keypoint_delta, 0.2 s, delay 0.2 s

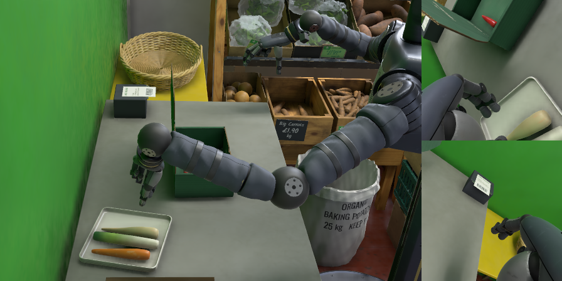R 217 773 1762, -21 98 2, -97 -21 8, 96, tips 15 -12 123, 23 106 124, 6 107 126, -10 40 66, -21 39 60. L -119 832 1085, -27 95 -15, -9 -18 -98, 33, tips 15 -23 124, 24 -70 126, 6 -71 125, -10 -40 66, -21 -39 60. Base. Camera 954, 3 52 85, 100 -5 0

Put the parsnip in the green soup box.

R500500500t500501500i500500500m500499500r500500500l500500500 L484548497497500497506503505t501500500m500500500l500500500 B500500500
